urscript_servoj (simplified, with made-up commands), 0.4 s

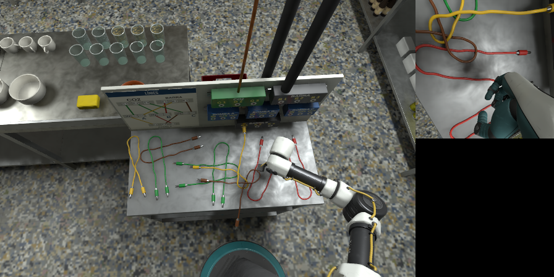R joints -10 61 100 54 -96 26, 257 -514 923, -71 9 -70, 65 -31 -70, 12, tips 17 28 106, 17 66 108, 6 43 74, -10 40 66, -21 39 60. Torso joints 444. Base. Camera 354 -118 2003, 22 -28 -93, -80 -60 -1
servoj([-0.1730, 1.0587, 1.7507, 0.9461, -1.6804, 0.4525])
rq_move(223)
set_thumb([0.017, 0.028, 0.106])
set_index([0.017, 0.066, 0.108])
set_middle([0.006, 0.043, 0.074])
set_ring([-0.010, 0.040, 0.066])
set_little([-0.021, 0.039, 0.060])
set_torso([0.444])
set_base([0.000, 0.000, 0.0000])

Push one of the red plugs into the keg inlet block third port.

servoj([-0.1316, 0.9851, 1.8123, 0.6708, -1.7867, 0.9450])
set_base([0.000, 0.000, -0.0001])
